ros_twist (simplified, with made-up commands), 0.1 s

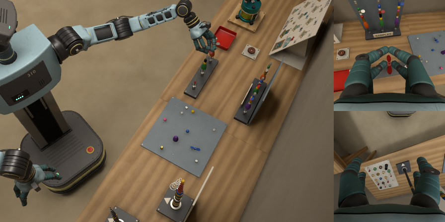R 499 -172 1132, 0 0 -100, 0 100 0, 112, tips 19 -66 131, 19 66 131, -19 66 131, -19 -66 131. L 411 743 1026, 76 12 -64, 16 -99 0, 0, tips 19 5 131, 19 -8 131, -19 -12 131, -19 12 131. Base. Camera 966 -86 2239, -32 34 -88, 66 75 5

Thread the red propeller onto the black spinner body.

right_twist: {linear: {x: 0.000, y: 0.000, z: 0.000}, angular: {x: 0.00, y: 0.00, z: 0.00}}
right_gripper: {position: 0.112}
right_thumb: {thumb_x: 0.000, thumb_y: 0.000, thumb_z: 0.000}
right_index: {index_x: 0.000, index_y: 0.000, index_z: 0.000}
right_middle: {middle_x: 0.000, middle_y: 0.000, middle_z: 0.000}
right_ring: {ring_x: 0.000, ring_y: 0.000, ring_z: 0.000}
left_twist: {linear: {x: 0.001, y: -0.003, z: -0.013}, angular: {x: 0.00, y: 0.00, z: 0.00}}
left_gripper: {position: 0.000}
left_thumb: {thumb_x: 0.000, thumb_y: 0.000, thumb_z: 0.000}
left_index: {index_x: 0.000, index_y: 0.000, index_z: 0.000}
left_middle: {middle_x: 0.000, middle_y: 0.000, middle_z: 0.000}
left_ring: {ring_x: 0.000, ring_y: 0.000, ring_z: 0.000}
cmd_vel: {linear: {x: 0.000, y: 0.000}, angular: {z: 0.00}}
